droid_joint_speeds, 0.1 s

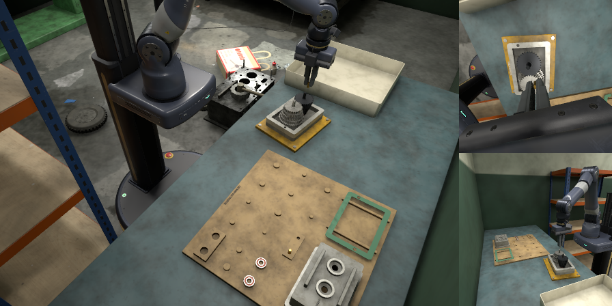R joints -27 37 79 -1 64 -68, 494 215 188, 1 -1 -100, 100 8 0, 7. Torso joints 520. Base. Camera 800 -662 811, -39 56 -73, 82 58 0

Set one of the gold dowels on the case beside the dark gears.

[-0.38, 0.22, 0.03, 0.00, -0.25, 0.38, 1.00, 0.000, 0.000, 0.000, 0.00]
